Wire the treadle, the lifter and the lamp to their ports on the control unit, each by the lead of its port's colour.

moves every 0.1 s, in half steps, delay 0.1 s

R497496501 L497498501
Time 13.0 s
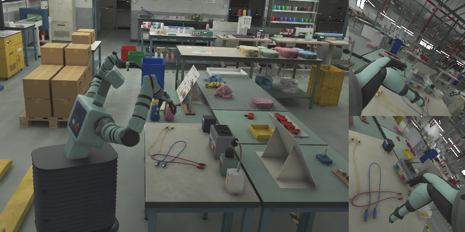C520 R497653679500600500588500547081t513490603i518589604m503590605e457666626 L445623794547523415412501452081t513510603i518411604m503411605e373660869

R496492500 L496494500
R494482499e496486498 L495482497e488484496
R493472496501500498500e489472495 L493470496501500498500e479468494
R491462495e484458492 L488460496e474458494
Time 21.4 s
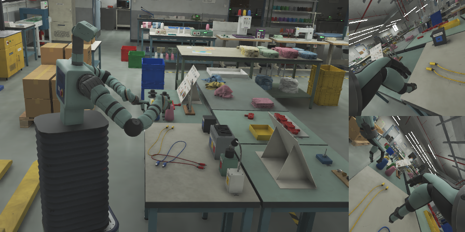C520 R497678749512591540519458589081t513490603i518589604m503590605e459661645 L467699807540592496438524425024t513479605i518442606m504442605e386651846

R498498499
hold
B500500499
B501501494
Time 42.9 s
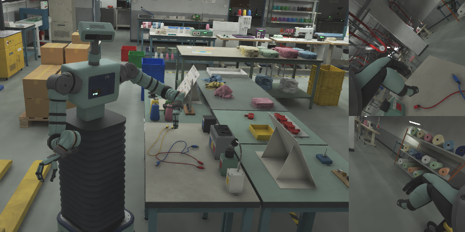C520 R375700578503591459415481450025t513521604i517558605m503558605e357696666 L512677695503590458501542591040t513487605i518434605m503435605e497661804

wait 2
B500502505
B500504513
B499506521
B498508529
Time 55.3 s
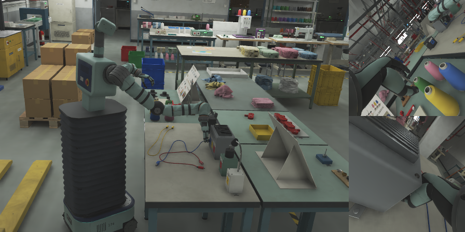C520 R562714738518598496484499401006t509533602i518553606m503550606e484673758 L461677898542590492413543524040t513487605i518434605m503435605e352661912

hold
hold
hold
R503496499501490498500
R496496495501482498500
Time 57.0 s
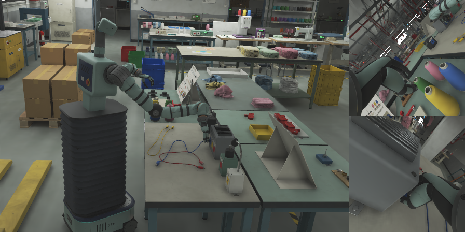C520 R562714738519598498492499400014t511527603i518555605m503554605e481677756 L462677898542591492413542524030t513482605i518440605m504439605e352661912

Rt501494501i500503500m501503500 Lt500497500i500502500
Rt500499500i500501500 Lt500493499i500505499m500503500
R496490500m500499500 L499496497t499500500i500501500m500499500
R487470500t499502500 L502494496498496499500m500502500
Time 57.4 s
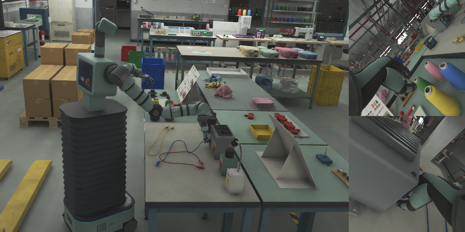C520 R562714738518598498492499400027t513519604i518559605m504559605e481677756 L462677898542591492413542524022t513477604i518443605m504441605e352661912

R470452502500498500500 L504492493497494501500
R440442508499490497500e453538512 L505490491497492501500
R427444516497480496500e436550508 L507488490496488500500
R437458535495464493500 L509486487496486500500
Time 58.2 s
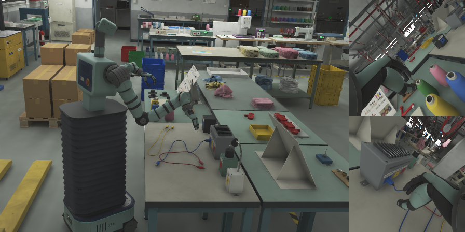C520 R544698750527596502532492406025t512521604i518559605m504558605e461691756 L467673894542590493410542505025t512480604i518442605m504442605e358664911

R475484554494446490500e466516449 L520478479493480501500
R474482556494444490500 L519478480491478500500
R474484556494444490500 L517480480490478502500
R474484556495446488500 L518478478492478503500
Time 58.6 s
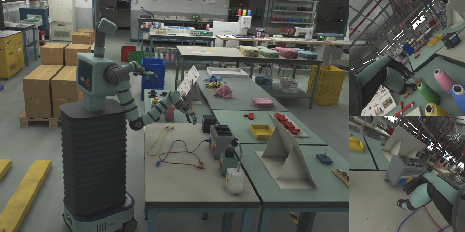C520 R539695763533594509567484427025t512521604i518559605m504558605e453695745 L472669890542590493410541487025t512480604i518442605m504442605e365668908

R475484554495446488500e491492435 L520478479493478501500
R475484554494444490500e500486430 L519480480491480500500
R475486554494444490500e506482436 L520480479491480500500
R476484555494446490500e510478440 L519480480492478503500
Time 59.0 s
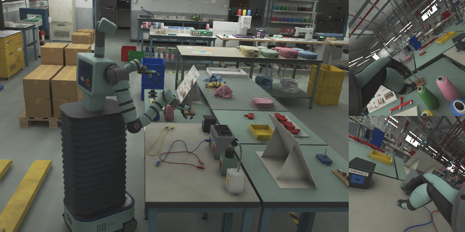C520 R533691775535592518588474461025t512521604i518559605m504558605e451694731 L476665886542590494413539470025t512480604i518442605m504442605e375670905

R475484557495446488500e516472443 L519478480492478503500
R474484556495444488500 L517480480493478501500
R475484554494444490500 L517480480493478501500
R476482555494444490500 L517478480491480500500
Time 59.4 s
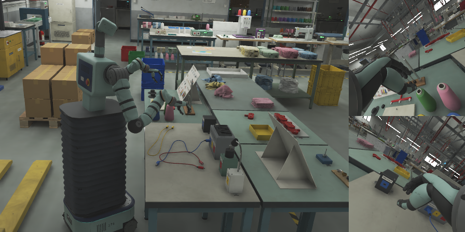C520 R528688788534590528594465501025t512521604i518559605m504558605e454688719 L481661882542591496419535453025t512480604i518442605m504442605e386671900

R475482557494444490500 L519478480491480500500
R475484554494446490500 L519480480492478503500
R476482555496446491500 L517480480492478503500
R475482557495444488500 L517480480493478501500
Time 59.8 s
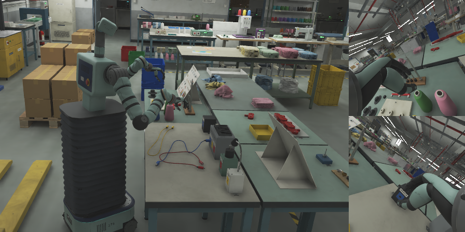C520 R523685800528589535582459540025t512521604i518559605m504558605e462680711 L486657877541591496427530438025t512480604i518442605m504442605e397671893

R475482557495444488500 L518478482493480501500
R476482555494446490500 L515480483493480501500e540488469
R475482557494446490500 L514482485493482501500e535482480
R475482557494444490500 L514482487493484501500e530480486
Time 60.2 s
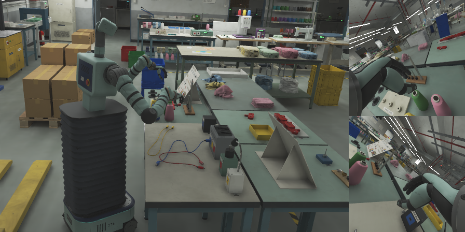C520 R517682813520589541555456571025t512521604i518559605m504558605e474669709 L490653873541591497438526426025t512480604i518442605m504442605e407669884

R476482555494446490500 L510484489494486499500e524482488
R478482552494450490500 L507488490496488500500e519484489
R482482545495456493500 L505490491497490501500e515486492
R487484534496468494500 L502490492497494501500e513486497
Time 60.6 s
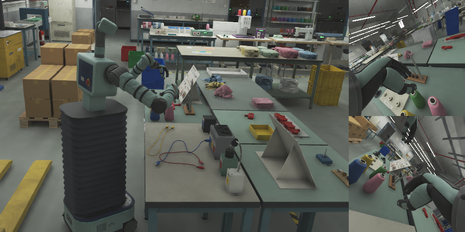C520 R512679825510590542520457588025t512521604i518559605m504558605e487654714 L493651871541591498446522419025t512480604i518442605m504442605e412665881

R491490522498478495500 L500492496498496499500e508490502
Le504494502
R496494503 L497496501
hold
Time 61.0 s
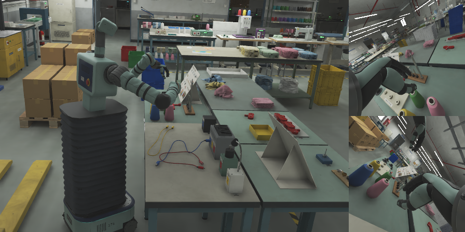C520 R511677829507591542507458590025t512521604i518559605m504558605e492649718 L494650870541591498448521417025t512480604i518442605m504442605e414664880

hold
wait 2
R495498502 L495496502
L494496504
hold
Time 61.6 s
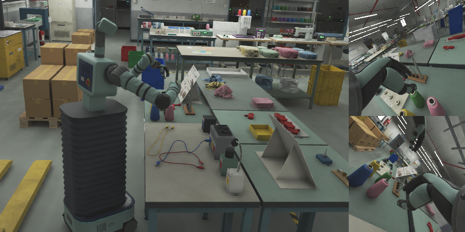C520 R511677829507591542507458590025t512521604i518559605m504558605e492649718 L494650870541591498448521417025t512480604i518442605m504442605e414664881

hold
hold
B500500498
B500499492
B500498483
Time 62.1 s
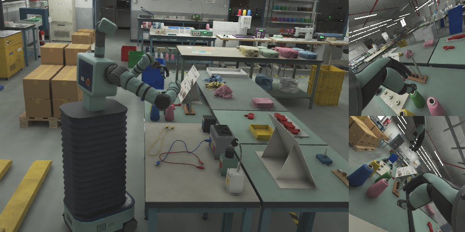C520 R511677828507591542507458590025t512521604i518559605m504558605e492649718 L494650870541591498448521417025t512480604i518442605m504442605e414664881

B500496475
B501495468
B501495461
B501494455
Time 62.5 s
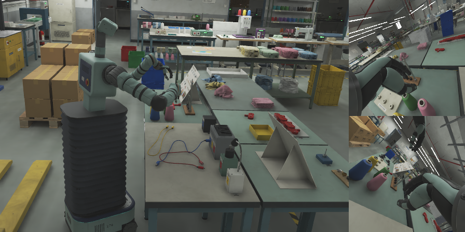C520 R515677816511591541515458589025t512521604i518559605m504558605e487649709 L501650859541591494441521422025t512480604i518442605m504442605e422664877

B500492449
B500492442
B501491437
B501490432
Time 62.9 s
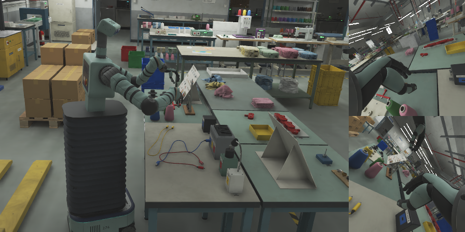C520 R519677791517591539530458586025t512521604i518559605m504558605e475649692 L513650836539591487429521433025t512480604i518442605m504442605e436664868

B500490429
B500490425
B501489422
B501489420
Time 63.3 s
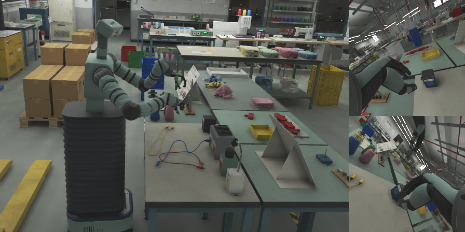C520 R518677757526591534548458577025t512521604i518559605m504558605e453649671 L522650802535591479416521451025t512480604i518442605m504442605e454664851

B501489420
B501488419
B500488419
B500489420
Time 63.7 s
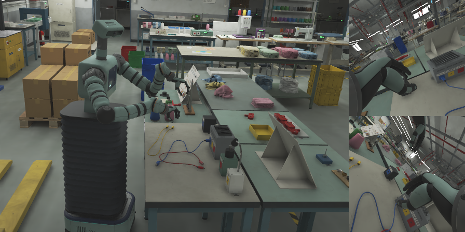C520 R509677720533591526566458562025t512521604i518559605m504558605e424649653 L524650763529591471406521474025t512480604i518442605m504442605e470664827

B501489423
B501489425
B500490428
B500491432
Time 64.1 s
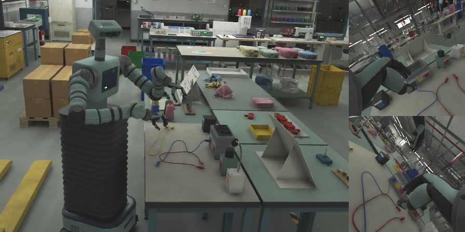C520 R491677689539590518579458545025t512521604i518559605m504558605e392649643 L515650726521591465402521497025t512480604i518442605m504442605e479664801

B501491437
B501492442
B501493448
B501494455
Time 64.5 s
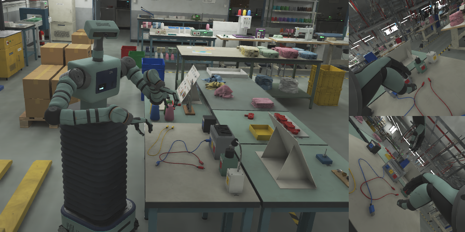C520 R471677667541590510586458529025t512521604i518559605m504558605e365649642 L503650699514591462404521515025t512480604i518442605m504442605e481664779

B500494461
B500495468
B500497476
B500498483
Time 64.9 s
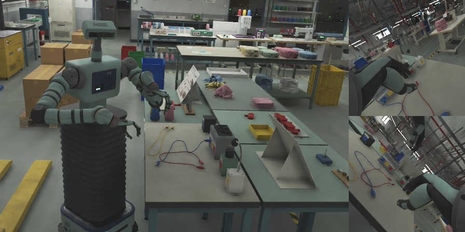C520 R458677656542590505589458519025t512521604i518559605m504558605e348649643 L493650685510591460406521526025t512480604i518442605m504442605e480664765

B500499491
hold
hold
hold
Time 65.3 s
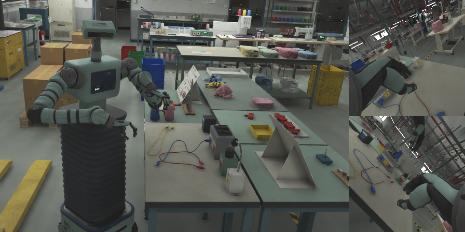C520 R455677655542591504589458517025t512521604i518559605m504558605e344649644 L491650682509591460407521528025t512480604i518442605m504442605e480664762

hold
L499514502502500501500e513496509
L500534500504500502500e522494518
L502552501507500504500e517502520
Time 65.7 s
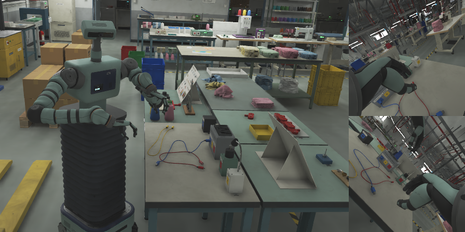C520 R455677655542590504589458517025t512521604i518559605m504558605e344649644 L491653682508592461406521529025t512480604i518442605m504442605e481663762

L501568498509500505500e506510519
L502580496511500505500e500516518
L500584496511500505500e498516517
L499586497511502505500e497514514
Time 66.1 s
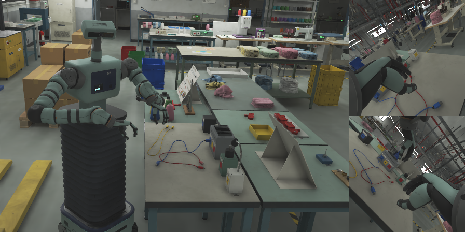C520 R456677655542591504589458517025t512521604i518559605m504558605e344649644 L491669681505595468406515530025t512480604i518442605m504442605e483665767

L501586498512502504500e496512512
L502586496512500504500e495510506
L502586496511500505500e495510502
L502586496511500505500e492508498
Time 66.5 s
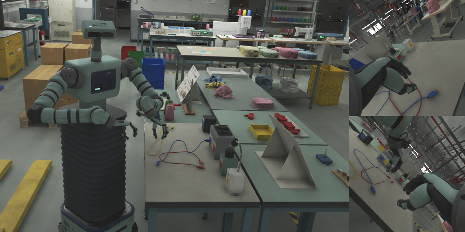C520 R455677655542591504589458517025t512521604i518559605m504558605e344649644 L491690680502597477405509531025t512480604i518442605m504442605e482668769

L500586496511500505500e489506495
L500584496511500505500e487504491
L501584498509500505500e484504487
L500576500507500504500e486504488
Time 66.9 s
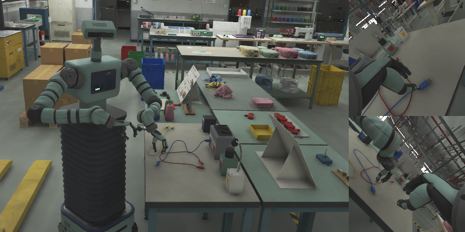C520 R455677655542591504589458517025t512521604i518559605m504558605e344649644 L491710678498599485405503532025t512480604i518442605m504442605e479670768

L500564500505502503500
L500548500
L501530503
L498514504
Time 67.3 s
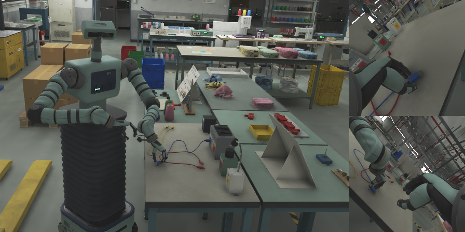C520 R455677655542591504589458517025t512521604i518559605m504558605e344649644 L492724678496599489405500532025t512480604i518442605m504442605e476671766

Lm500499501
hold
hold
Lt500495500i500506500m500504501
Lt500490500i500510500m500509501
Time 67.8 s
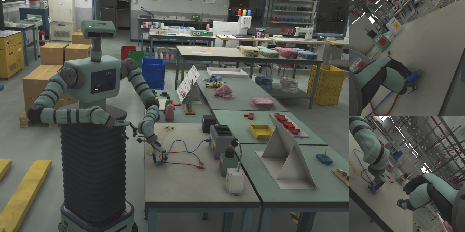C520 R455677655542591504589458517025t512521604i518559605m504558605e344649644 L492724678497599489405501533024t512479604i518442605m504442604e476671765

Lt501496499i500502499m500500501
Lt501491498i500505498m500503500
Lt501487496i499508497m500504499
hold
